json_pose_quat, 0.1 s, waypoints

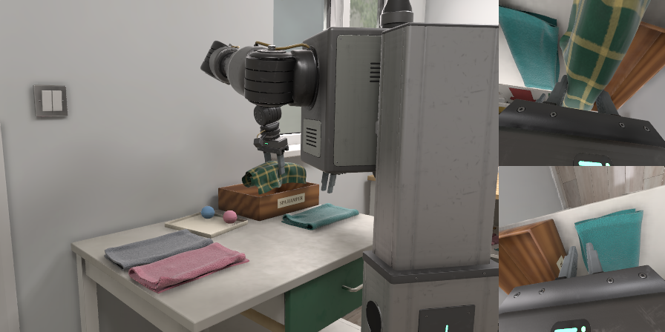R 678 -87 87, 14 10 -99, -82 -55 -17, 18. L 657 114 169, 18 -19 -97, 83 56 5, 48. Base. Camera -784 442 410, 98 -16 -15, -16 -99 0
{"right": {"position": [0.678, -0.087, 0.087], "rotation": [0.076, -0.879, 0.468, -0.040], "gripper": 0.018}, "left": {"position": [0.657, 0.114, 0.169], "rotation": [0.126, 0.468, 0.874, -0.039], "gripper": 0.048}, "base": [0.000, 0.000, 0.000]}

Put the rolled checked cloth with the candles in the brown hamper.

{"right": {"position": [0.678, -0.087, 0.086], "rotation": [0.075, -0.880, 0.468, -0.037]}, "left": {"position": [0.702, 0.113, 0.170], "rotation": [0.113, 0.466, 0.876, -0.058], "gripper": 0.043}}
